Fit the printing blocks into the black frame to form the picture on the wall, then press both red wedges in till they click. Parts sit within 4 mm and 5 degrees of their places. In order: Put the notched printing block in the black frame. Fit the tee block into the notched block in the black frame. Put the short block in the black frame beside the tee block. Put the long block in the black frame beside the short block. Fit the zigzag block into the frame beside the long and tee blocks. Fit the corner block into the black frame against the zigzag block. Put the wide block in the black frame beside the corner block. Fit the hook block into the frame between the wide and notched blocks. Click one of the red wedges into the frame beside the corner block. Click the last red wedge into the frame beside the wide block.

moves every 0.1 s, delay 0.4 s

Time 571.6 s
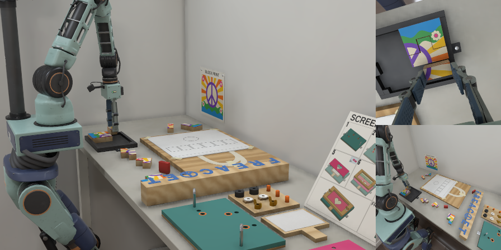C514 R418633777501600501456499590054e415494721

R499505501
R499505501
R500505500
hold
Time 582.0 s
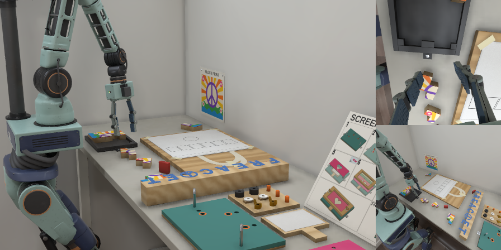C514 R438626728510599487581500558069e400484701

R502507494498508499500
hold
R500501500
hold
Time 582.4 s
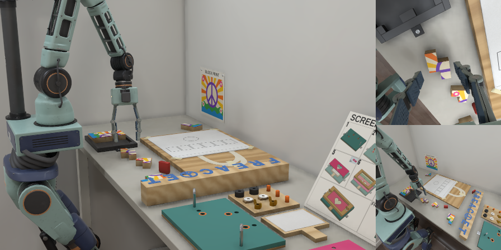C514 R441629715505598480597500524069e403484701

hold
R500504501
R500510502500501500500
R501514503
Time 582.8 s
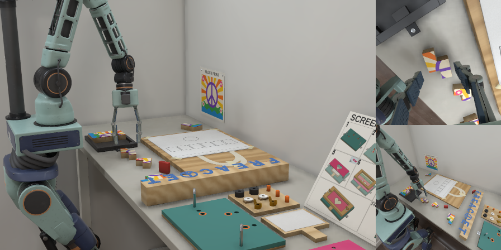C514 R442630714505597478598500520069e405485703

R501515501
R500513500
R499510500
R499506500
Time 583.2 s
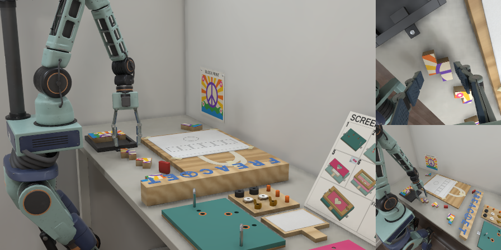C514 R442633715505597478598500519069e407486704

hold
hold
R500500500500500500477
hold
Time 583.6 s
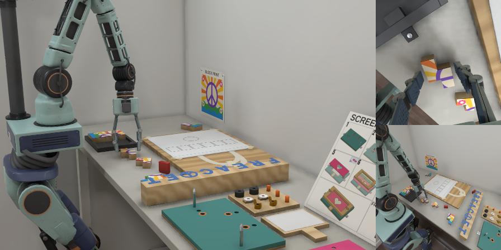C514 R442639715505597478598500519069e413489709

hold
hold
hold
hold
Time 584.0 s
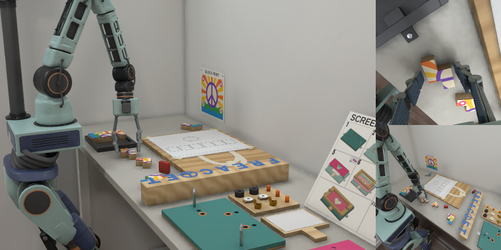C514 R442639715505597478598500519058e413489710

hold
hold
R500492500
R500484501500501500500
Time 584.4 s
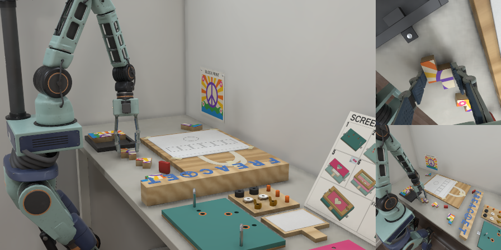C514 R442639715505597478598500519054e413489710

R499477505500508500500
R498474511499517500500
R495480517499529500500
R493489521500539500500
R493495523500544501500
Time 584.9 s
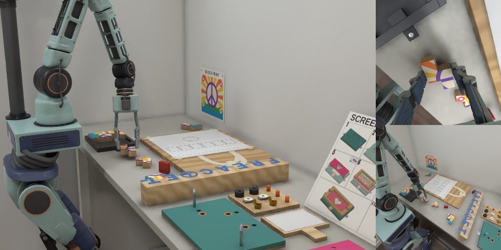C514 R442634715504597478599500517054e410487707

R493497524500545501500
R493499524500545500500
R493500523501544499500
R493500524501544499500
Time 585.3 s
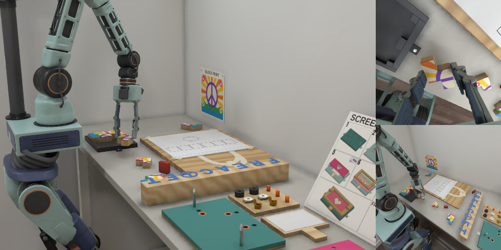C514 R439626724491597479592500461054e407486706

R494500525500545500500
R494501525500544500500
R493500525501545500500
R493500524501545500500
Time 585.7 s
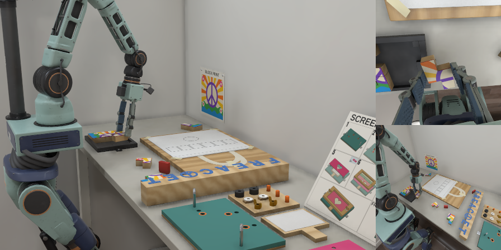C514 R436626734481597488553500415054e409487708

R494500524500545500500
R494501525500545500500
R494502524500545499500
R494504522500541499500
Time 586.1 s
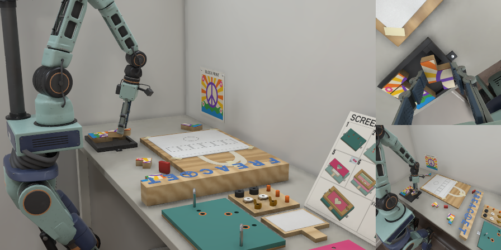C514 R432626746478597505480500402054e408487710

R495505519500536500500
R497507512501525500500
R499508504501514500500
R500505501500506500500
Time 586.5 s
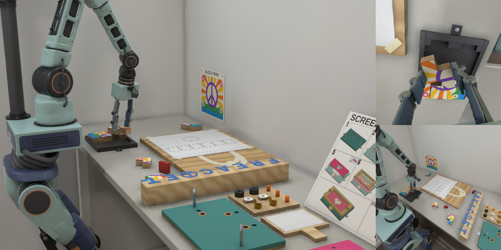C514 R430627756486598517424500435054e404487711

hold
hold
hold
hold
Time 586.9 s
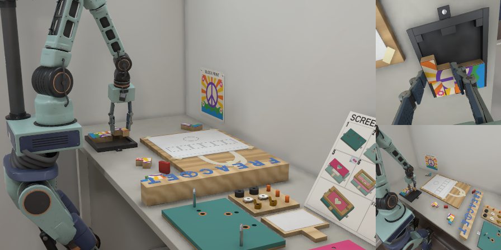C514 R429630760491597521410500457054e403487713

R500500500
R500502501
R500504501
R500505500
R500505500
R499504500
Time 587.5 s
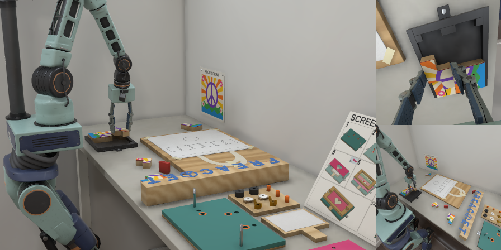C514 R429630760491597520410500457054e404487713

R499504500
R500505500
R500506500
R501505501
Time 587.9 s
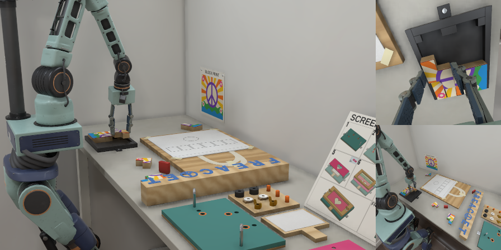C514 R429632760491597520410500457054e405488715

R501505501
R501505501
R500505501
R500503500
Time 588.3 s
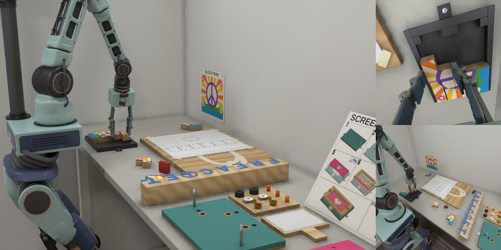C514 R429635760491597520410500457054e407489716

hold
hold
R500500500500499501510
R500500500500499501508
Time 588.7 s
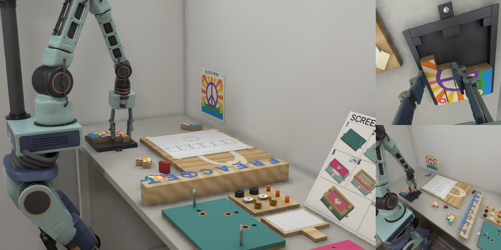C514 R429637760491597520410500457054e409490717

hold
hold
hold
R500495500
R500487500500500499507
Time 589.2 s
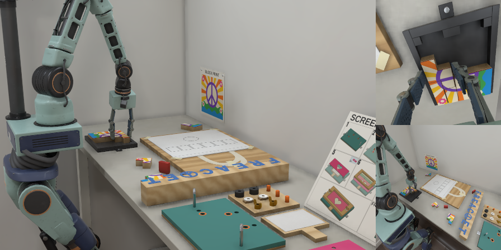C514 R429637760490597520410500456063e409490717

R504479489499502499500
R511474473498505499500
R519479457497508499500
R525490448495510499500
